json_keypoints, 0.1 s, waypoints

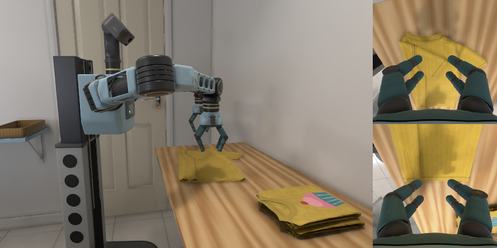R 443 -176 909, 0 0 -100, 100 1 0, 47, tips 18 -32 131, 19 31 131, -19 31 131, -19 -32 131. L 440 179 908, 0 0 -100, 100 1 0, 47, tips 19 32 131, 19 -31 131, -19 -31 131, -19 32 131. Base. Camera 319 -1017 1140, 4 98 -17, 100 -4 0
{"right": {"points": [443.3, -176.6, 1028.8, 409.9, -176.7, 908.8, 476.8, -176.3, 908.9], "thumb": [18.5, -31.7, 130.9], "index": [18.6, 31.4, 130.8], "middle": [-18.6, 31.4, 131.0], "ring": [-18.6, -31.7, 131.0]}, "left": {"points": [440.2, 179.5, 1028.5, 473.7, 179.5, 908.5, 406.5, 179.0, 908.5], "thumb": [18.6, 31.9, 131.1], "index": [18.6, -31.5, 131.1], "middle": [-18.6, -31.5, 130.9], "ring": [-18.6, 31.6, 131.1]}, "base": [0.0, 0.0, 0.000]}

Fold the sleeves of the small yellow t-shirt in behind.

{"right": {"points": [440.8, -176.4, 1029.9, 408.3, -176.6, 909.6, 475.1, -176.2, 910.1], "thumb": [18.5, -31.2, 130.9], "index": [18.6, 31.0, 130.9], "middle": [-18.6, 31.1, 131.0], "ring": [-18.6, -32.0, 131.0]}, "left": {"points": [437.8, 179.0, 1029.5, 472.4, 179.5, 909.7, 404.6, 179.0, 909.3], "thumb": [18.6, 32.4, 131.1], "index": [18.6, -31.8, 131.2], "middle": [-18.6, -31.2, 130.9], "ring": [-18.6, 31.3, 131.2]}, "base": [38.7, 0.0, 0.000]}
